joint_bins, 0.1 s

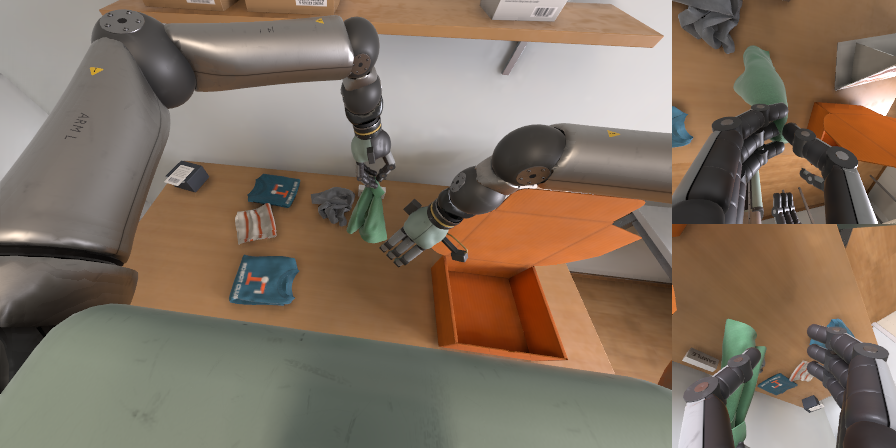R joints 101 49 -103 134 -64 1 31, 397 -114 1137, 4 30 -95, -81 56 14, 50, tips 0 -35 145, 23 33 147, 0 33 147, -23 33 147. L joints 102 13 -99 84 -69 16 -101, 571 -45 1184, 3 -27 -96, 8 -96 27, 0, tips 0 7 143, 23 -5 145, 0 -11 146, -23 -5 144. Torso joints 918. Base. Head 7 57. Camera 126 8 1630, 53 7 -84, 13 -99 0

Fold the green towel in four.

123 140 127 129 137 129 108 101 128 128 128 128 128 128 128 128 128 128 128 128 128 136 132 138 128 126 135 0 128 128 128 128 128 128 128 128 128 128 128 128 128 128 128 128 128 128
